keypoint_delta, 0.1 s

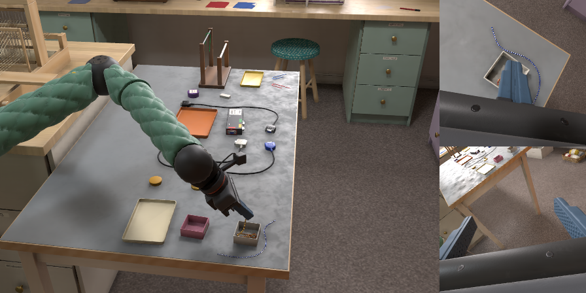R -549 635 265, 62 30 72, 72 14 -68, 110. L 54 773 927, 60 80 11, 18 0 -98, 0. Camera 1653, -1 53 85, 100 2 0

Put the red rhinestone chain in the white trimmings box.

R500500500500500500500500500 L498534500502500496500500505
